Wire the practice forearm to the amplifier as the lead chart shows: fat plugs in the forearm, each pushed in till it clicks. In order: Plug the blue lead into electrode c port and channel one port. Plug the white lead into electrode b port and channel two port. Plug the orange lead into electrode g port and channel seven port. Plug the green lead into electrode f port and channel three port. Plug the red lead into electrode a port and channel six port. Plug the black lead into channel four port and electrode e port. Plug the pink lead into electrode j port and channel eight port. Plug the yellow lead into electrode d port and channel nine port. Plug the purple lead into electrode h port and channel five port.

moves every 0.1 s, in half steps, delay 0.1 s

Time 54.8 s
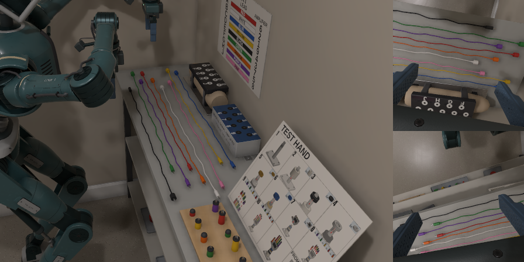C534 R437681560500600499476501597110e439637486 L461671652499600500476500597110e394628685

hold
B501498501
B505493504
B510486509
B516479513
B520473516
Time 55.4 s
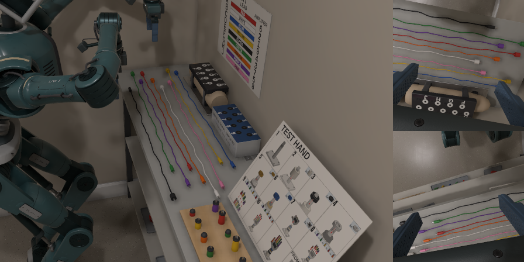C534 R440681558500600499474501597110e443637485 L463671651499600500474500597110e396628683

B523469518
B525467520
B526466521
B525467521
B523469520
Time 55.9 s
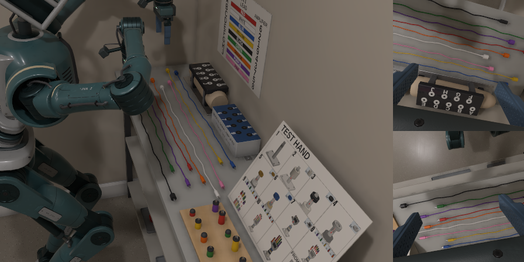C534 R458681552500600499468501595110e465637479 L474671646499600500467500594110e404628674

B521472517
B517477514
B512483510
B507491506
hold
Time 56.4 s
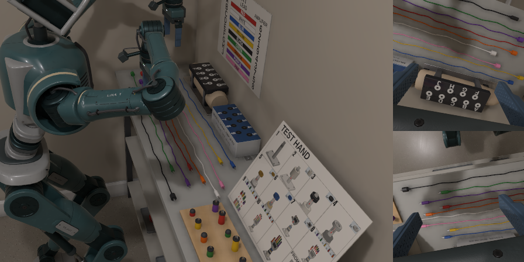C534 R471681548500600499463501593110e483637475 L482671643499600500462500593110e411628666

hold
hold
hold
hold
hold
hold
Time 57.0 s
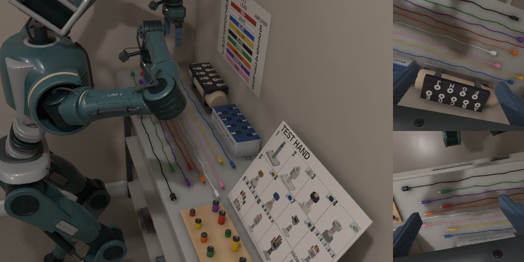C534 R471681548500600499463501593110e484637475 L482671643499600500462500593110e412628666

R500504500 L500504500
R500514500e500514500 L500514500e500514500
R500526500e500528500 L500526500e500528500
R500538500e500538500 L500538500e500538500
R500546500e500542500 L500546500e500542502
R500552500e502546500 L500552500e500546502
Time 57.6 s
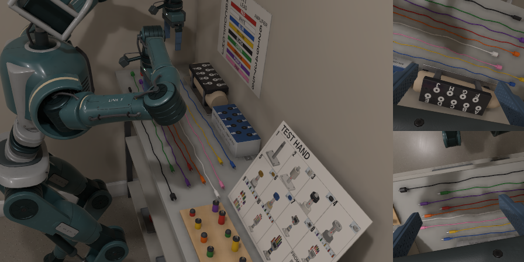C534 R471687548500600499463501593110e484644475 L482677643499600500462500593110e412635666

R500548500e500546500 L500548500e500544502
R500542500e500542500 L500542500e500542500
R500542500e500542500 L500542500e500542500
R500544500e500542500 L500542500e500542500
R500540500e500542500 L500540500e500542500
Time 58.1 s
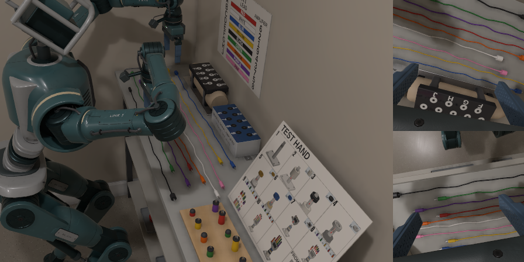C534 R471699548500600499463501593110e485656475 L482690643499600500462500593110e412646666

R500540500e500542500 L500542500e500542500
R500540500e500542500 L500540500e500542500
R500542500e500542500 L500542500e500542500
R500542500e500542500 L500540500e500540500
R500542500e500540500 L500542500e500540500
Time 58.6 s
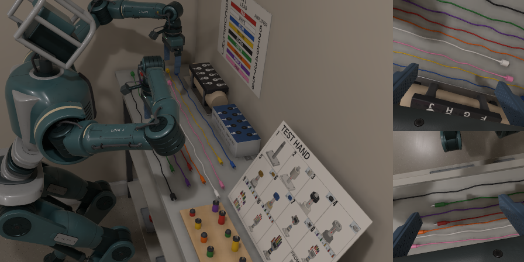C534 R471709548500600499463501593110e485665475 L482700643499600500462500593110e412655666

R500540500e500540500 L500540500e500540500
R500540500e500540500 L500540500e500540500
R500538500e500540500 L500540500e500540500
R500538500e500540500 L500538500e500540500
R500538500e500540500 L500538500e500540500
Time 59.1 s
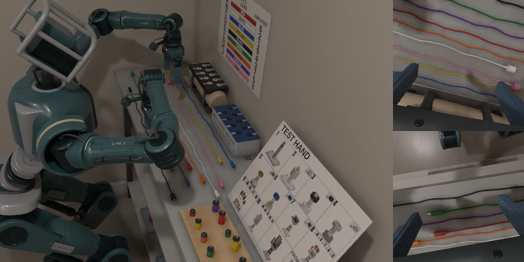C534 R471720548500600499463501593110e485676475 L482710643499600500462500593110e412666666

R500534500e498536500 L500534500e500538498
R500524500e498530500 L500524500e501530496
L500510500
hold
R500500500
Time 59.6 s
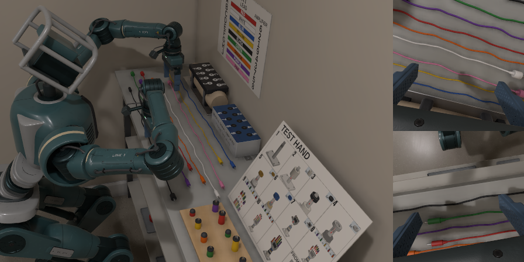C534 R471727548500600499463501593110e484684475 L482718643499600500462500593110e412674666

hold
hold
R529500500500512498460 L500502529502490500460
R560498501500524498460 L503502559501480498460
R576496501499532496460 L504502577501470498460
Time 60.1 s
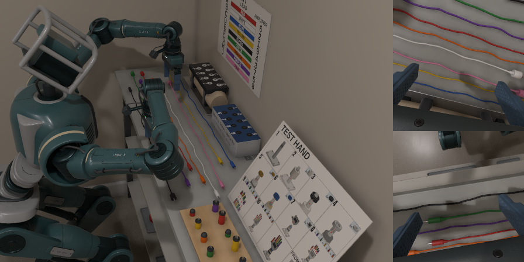C534 R473727548501600499465501594105e484684475 L482717645499600501460499592105e411674666

R576494501497536497460 L502502580503464497460
R572492500499540496460 L502500578505462495460
R570492500499540494460 L501500576503464495460
R566492499499538494460e500492510 L500500572503464497460
R564490500499538494460e499486513 L499502568503462497464
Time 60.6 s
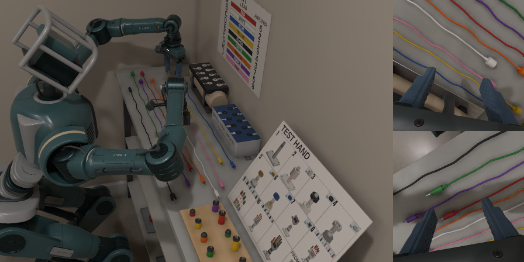C534 R493725548503600497498503600060e485685476 L483718665502600503434499575060e408676670

R559492499499540494467 L500502564505464497500
R557492499499540494500 L500502564505464495500
R558494501497538497500 L502504561503464495500
R555496499497538497500 L502504561503462495500e503498497
R553498500499538494500 L503506557503464497500
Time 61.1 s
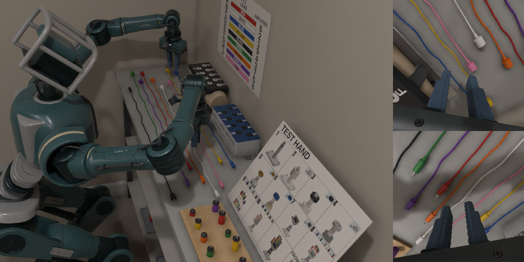C534 R510723548505600493536505593018e486682481 L483718684504600508411500546024e407678670

R553498500499540494500 L501506555505464497500
R551500500499540496500 L502510553505464497500
R549502501499538496500 L502512553503462495500
R549504501499538494500 L504514551503462495500
R548508501499538494500 L504518551505464497500
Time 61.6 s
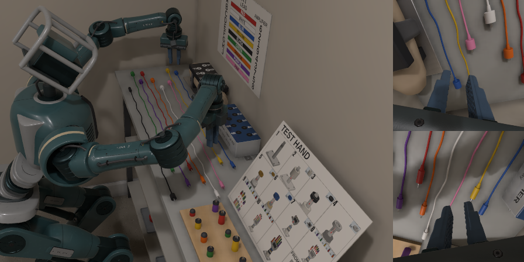C534 R522723547506599490564504577018e487682486 L483720697504599512402501517024e410679670

R546514502499538494500 L505522546505464497500
R546518502499538496500 L508526543503464495500
R544526502499540496500 L510534541503464495500
R542534503497538497500 L511542537503464497500
R535542502497534495500 L513548528503468497500
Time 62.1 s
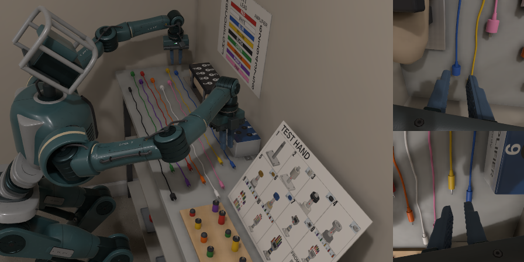C534 R535728548505599485589502546018e489685496 L485728710502599517402505481024e418685667

R526544504499528496500 L512548518503476497500
R515530503 L506530509502486500500
R506512501500506498500 L503510503
R500500500500500498500
hold
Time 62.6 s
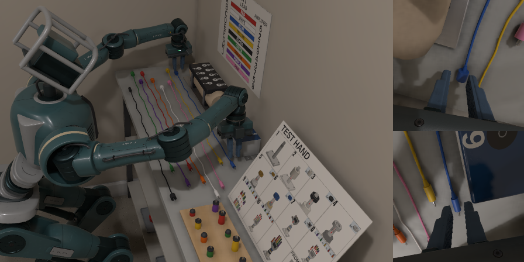C534 R540736548505598483595500531018e491688498 L487735713500598518406506466024e422689666

R500500498
R500510490500502500500 L493508504500502500500
R498520482500504500500 L487516505500504500500
R497528486e500504482 L489526505
R499528494 L496528501
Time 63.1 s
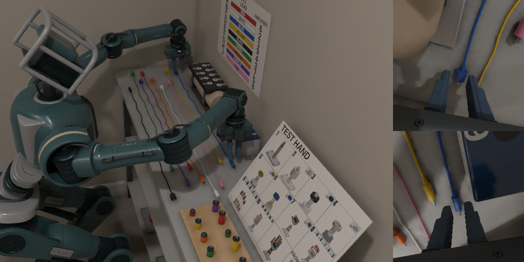C534 R540738546505598483596500530018e491688496 L485737714500598518406506467024e419689668

R500524500 L500526500
R500522500 L500522500
R500520500 L502520500
R500520500 L500520500
R500514500
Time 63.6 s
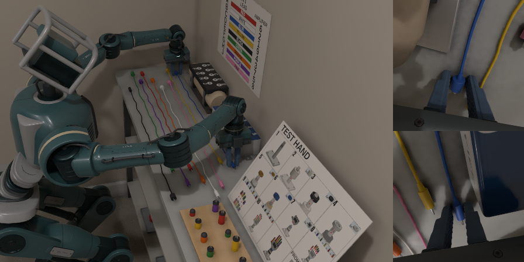C534 R539744546505598483596500529018e491690495 L485743714500598519406507468024e417691670

L502516500500500500500
hold
hold
R500510500 L501510498
R500506502500500502482 L501506498498498500477
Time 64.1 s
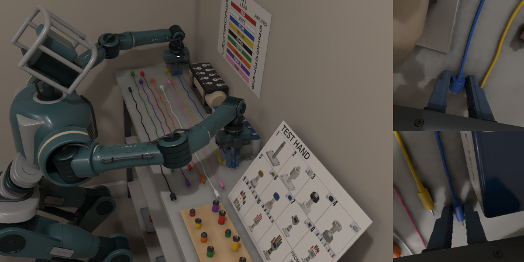C534 R539744546506598484596500529017e491690495 L485743714501598519406507468023e417691670

hold
R502504501500500500500
L504504499
R502500501 L504500499
R499478506501502498500 L505478495500500498500
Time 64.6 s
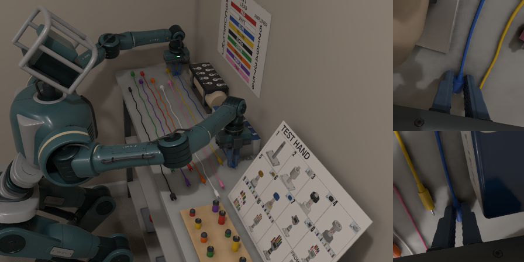C534 R539744546505599484596500529010e491690495 L484743713501598519406507467016e417691670

R497450515505504497500 L507450488497496495500
R496428526517510494500 L512426479491490486500
R496428536526518490500 L516424472484484477500
R495436540530520489500 L519430469482482473500
R496446544530520489500 L521440468482482473500
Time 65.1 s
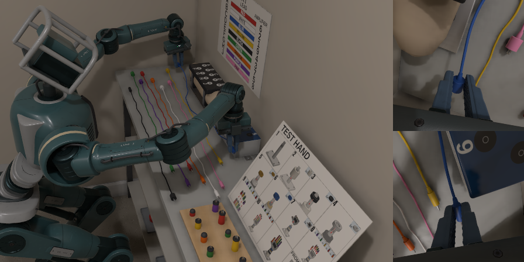C534 R539728553511599499598489517010e489685493 L488727708514599510411517457016e414685670

R498454544532520488500 L523450468482480473500
R498460546532520488500 L523454466481480472500
R498464546532520488500 L523458466479480472500
R499470548530520489500 L523464468479482472500e466490514
R498472546530520489500 L525468467481482472500
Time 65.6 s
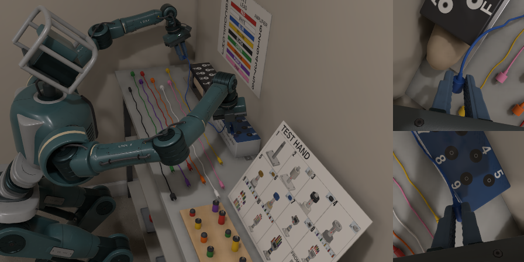C534 R538719564522595521597478497010e488683490 L494716700535594499425527439016e408682672

R496474546532520488500 L525468467481480472500
R499476548532520488500 L525470467482480473500
R501480547530520489500 L525472467482482473500
R499484548530522489500e496496493 L525476467481482472500
R499486548532522488500 L525478467481482472500
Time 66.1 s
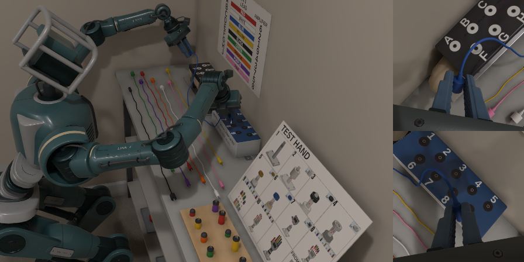C534 R538712576538583541592472472010e488684487 L501708691557582492445531423016e400682676

R501486547532520486500 L525480467481480472500
R500490545530520489500 L527482467482480473500
R501490547530520489500 L527484467482482473500
R501492547530520489500 L528486469481482472500
R501494547532520488500 L528490469481482472500
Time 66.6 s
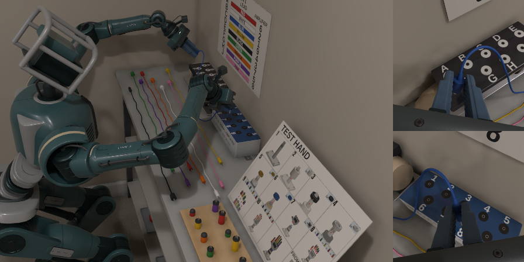C534 R538709589555564553581474447010e488684487 L508703683577563492467528410016e393685679

R503498547532520488500 L528492469482480473500
R503502547530520489500 L528494469482480473500
R504504544530522489500 L528496471481480472500
R504504544530520487500 L527500473482482473500
R506506542530520487500 L526504471482482475500
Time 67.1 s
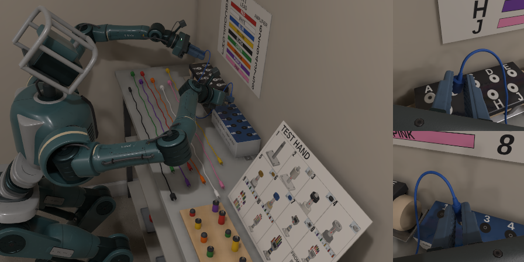C534 R539709601571542556567484427010e490688494 L515702675591541499491518402016e390686680

R507512537528518489500 L527510473482484475500
R508516535526518490500 L527514475482486477500e522544507
R510520535524516490500 L526518480485486479500e527570510
R510528533521514491500e501522547 L524524486487484480500e528578508
R510528524515512494500e495494542 L521522491490488484500
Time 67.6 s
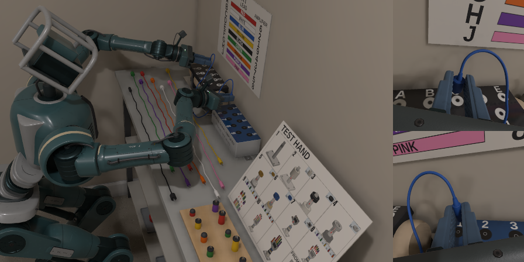C534 R541714612584520551552498415010e493698508 L523706668597521508508503400016e396697681

R505514513e495484524 L511512495494494491500
R500504502502502500500e498492509
Re500498500
hold
hold
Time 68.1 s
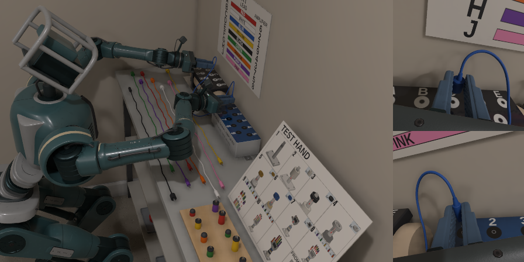C534 R541716613585517549550500413010e492696512 L524708667598518510511500401016e398701681

R499510502502500500500e497484503 L502514500500500498500
R499518504e493472514 L502526500
R499516504e494476508 L502526500
R500510500e496484507 L500514500
R501510498e497488505 L500508500
